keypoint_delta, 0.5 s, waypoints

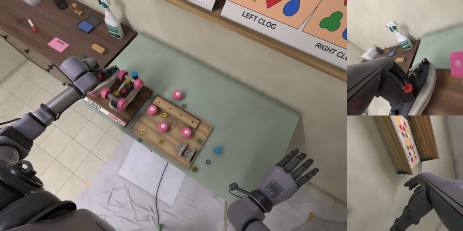R 368 570 44, 82 44 37, 18 -80 57, 96, tips 15 -12 123, 26 105 124, 5 106 125, -16 106 122, -40 102 103. L -377 725 498, 0 100 0, 22 0 -98, 23, tips 14 -23 125, 22 -62 126, 5 -60 124, -11 -40 60, -27 -38 54. Base. Head 33 69. Camera 869, 0 93 36, 100 0 0

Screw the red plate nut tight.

R501500500i500500500m500500500r500500500 L501505500533500507465500492t500502500i501491500m500490501r500500505l500500504 B500500500 E499500
